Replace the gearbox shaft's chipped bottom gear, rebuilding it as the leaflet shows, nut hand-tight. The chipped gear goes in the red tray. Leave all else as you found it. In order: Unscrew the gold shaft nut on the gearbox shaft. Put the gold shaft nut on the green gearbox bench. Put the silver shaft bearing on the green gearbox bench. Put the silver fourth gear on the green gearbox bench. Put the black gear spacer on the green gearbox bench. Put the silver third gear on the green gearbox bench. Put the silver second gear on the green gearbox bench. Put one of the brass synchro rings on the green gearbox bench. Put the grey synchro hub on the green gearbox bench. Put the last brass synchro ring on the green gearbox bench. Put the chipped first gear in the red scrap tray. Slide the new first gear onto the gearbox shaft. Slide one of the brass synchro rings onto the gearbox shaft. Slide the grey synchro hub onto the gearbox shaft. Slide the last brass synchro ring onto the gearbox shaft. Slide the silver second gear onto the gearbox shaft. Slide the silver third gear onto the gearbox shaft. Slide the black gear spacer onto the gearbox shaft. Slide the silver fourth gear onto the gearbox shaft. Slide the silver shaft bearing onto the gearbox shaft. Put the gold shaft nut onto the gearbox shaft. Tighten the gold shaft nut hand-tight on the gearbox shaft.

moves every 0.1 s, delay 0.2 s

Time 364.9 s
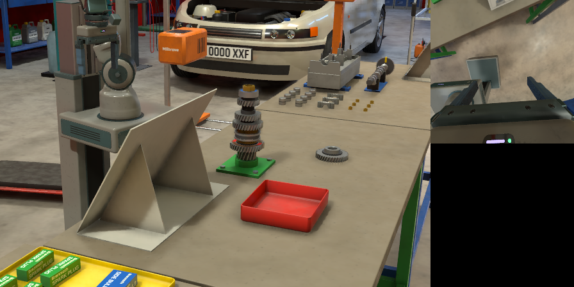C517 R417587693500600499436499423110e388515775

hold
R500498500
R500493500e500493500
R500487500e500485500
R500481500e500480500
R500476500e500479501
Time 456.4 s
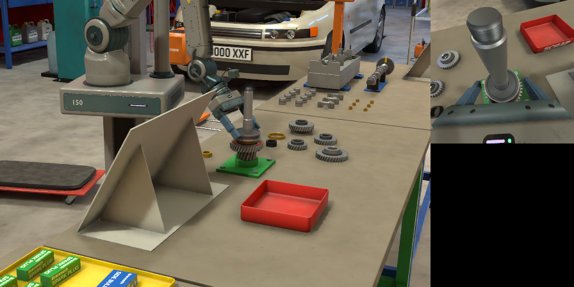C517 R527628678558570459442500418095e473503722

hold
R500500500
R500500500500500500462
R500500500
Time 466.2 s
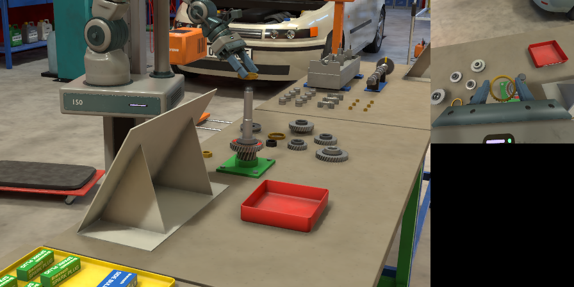C517 R528590698563571467454500411056e445480743

R501540537500492500500e534515501
R500540536500491500500e536518502
R500540536500491500500
R500540537500492500500
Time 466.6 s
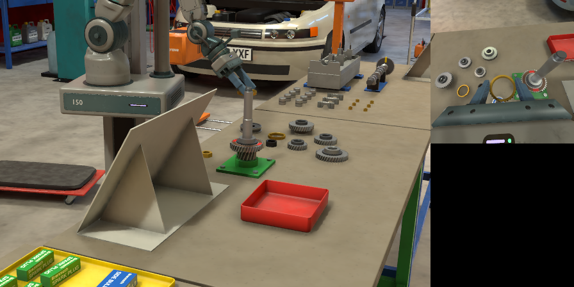C517 R529608714566571476466499406056e459486743

R500540537500492500500
R500540536500492500500
R500540536500492500500
R500540535500492500500
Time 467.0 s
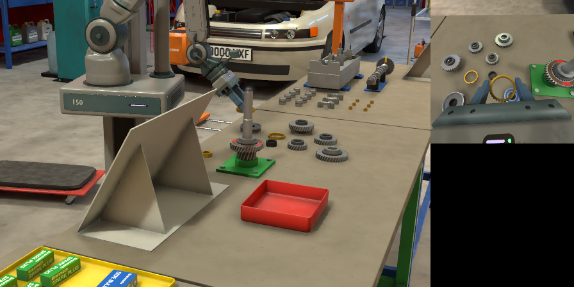C517 R530626730569571484478499403056e476497745

R500541533500492500500
R499538526500494500500
R499532514e524534507
R499525505501499500500e517526503
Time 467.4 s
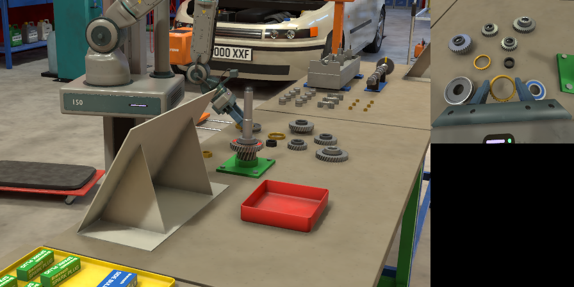C517 R530643744570571491488499401056e491514748

R500517501
R500510500
hold
hold
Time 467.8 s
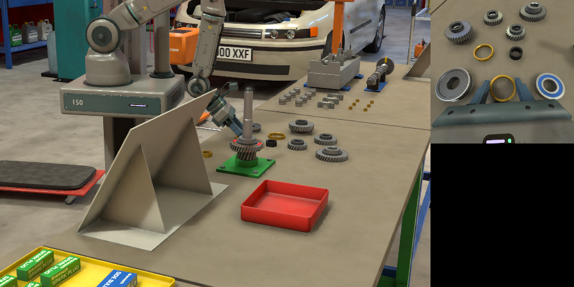C517 R530651745570571493489500401056e497522749

hold
R500501500499500500520
hold
R500500500500500500500
hold
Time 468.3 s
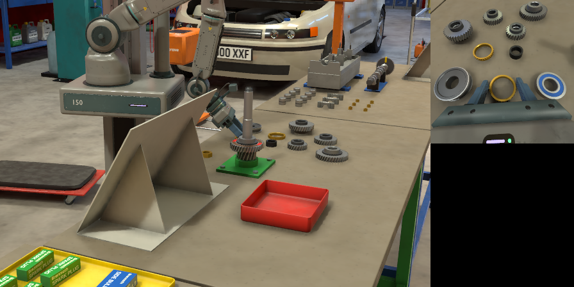C517 R530652745570571492489500401075e497523749

R500498500
R500492500
R499484499
R496474495500502502500
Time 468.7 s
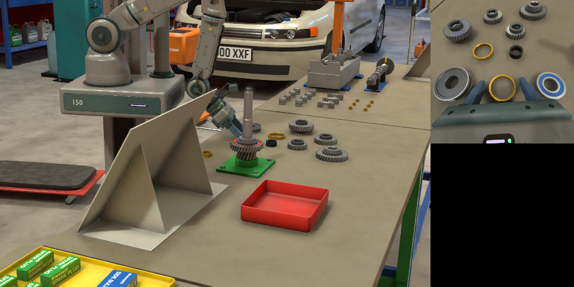C517 R530651745570571492489500401076e496521749

R493469489501504505500
R487480478502507509500
R481495468503511513500
R477503461503512513500
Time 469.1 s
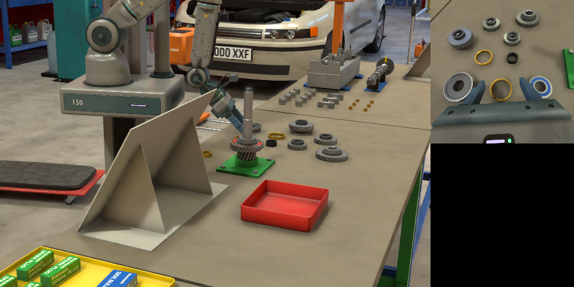C517 R528640742566574490485500401076e486508747

R473504457503512510500
R471505455503510507500
R472506455503508504500e491501466
R473506456502507501500e490504464
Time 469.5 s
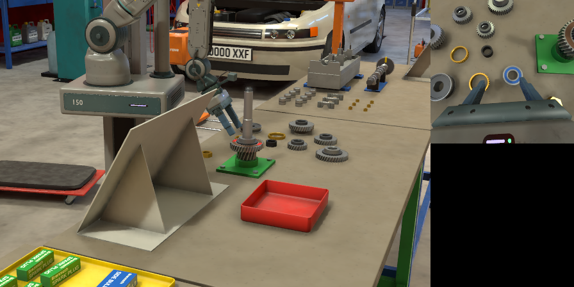C517 R517641724551585484468501405076e480504736

R474504457501506499507e487505462
R478498457499507496500
R485491459496509493515
R497484470494510492500
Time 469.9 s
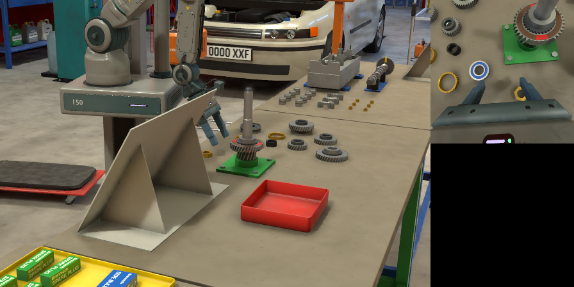C517 R505643705548585481459503409083e475505720

R509480480492510491511
R522480482492509491500
R532484478493508492500
R538492474496504495500
